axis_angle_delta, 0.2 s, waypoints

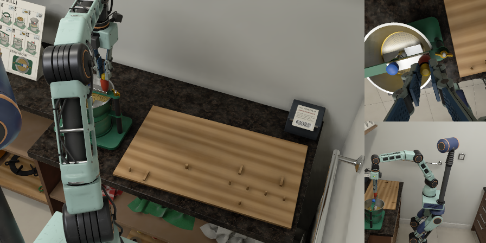R 537 247 1100, 1 2 -100, 3 -100 -2, 16. Base. Camera -418 -396 2013, 66 25 -71, 38 -92 2

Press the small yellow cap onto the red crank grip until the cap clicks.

position: 0.0 0.0 -0.1; rotation: -0.27 0.96 0.00 0.2; gripper: 3.0
base: 0.0 0.0 0.0
